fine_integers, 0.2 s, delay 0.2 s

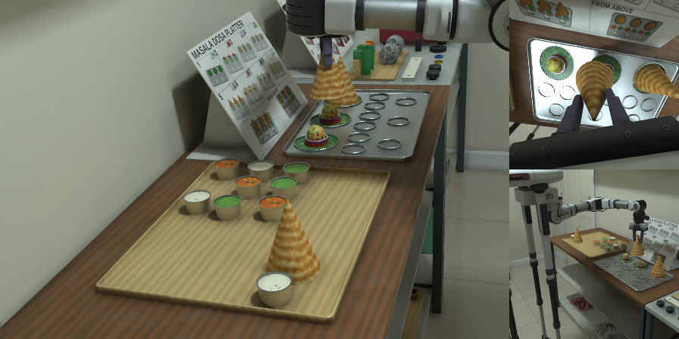R 665 -333 181, 0 0 -100, 38 -92 0, 38. Base. Camera 267 1252 631, 33 -85 -41, -94 -32 -10
66465,-33300,18070,-30807,-6127,-79,3765,0,0,0

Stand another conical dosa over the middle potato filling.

67197,-36379,13430,-30862,-6132,-140,3535,-11,12,1
